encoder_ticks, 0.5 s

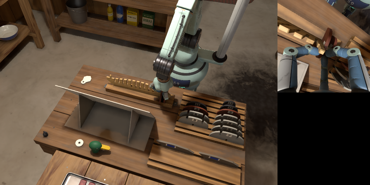R joints 10 6 122 0 56 -100, 300 -58 948, -24 2 -97, 1 100 2, 13, tips 0 -18 132, 10 8 131, -10 8 131. Torso joints 230. Base. Camera 1077 29 1882, -61 -17 -77, -29 96 2
2157,2120,3435,2053,2686,913,13,0,-18,132,10,8,131,-10,8,131,230,0,0,2048

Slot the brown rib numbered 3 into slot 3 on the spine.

2157,2094,3421,2053,2725,916,18,0,-18,133,14,9,132,-14,9,132,230,0,0,2048
